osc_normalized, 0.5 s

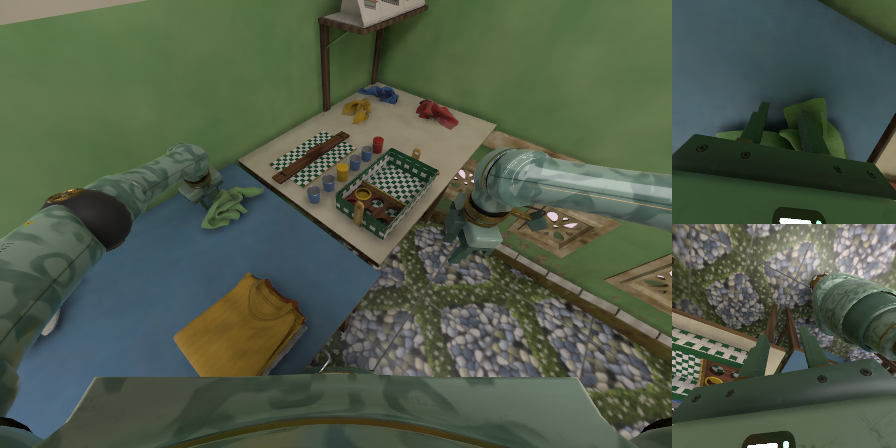R 383 -257 933, -2 0 -100, -100 7 2, 43. L 636 419 803, 18 22 -96, 84 -54 3, 42. Base. Head 0 54. Camera 137 0 1369, 58 0 -81, 0 -100 0

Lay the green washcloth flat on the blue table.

[0.000, 0.000, 0.000, 0.000, 0.000, 0.000, 0.22, 0.001, 0.003, -0.041, -0.028, -0.041, -0.014, 0.23, 0.000, 0.000, 0.000, 0.000, 0.000]
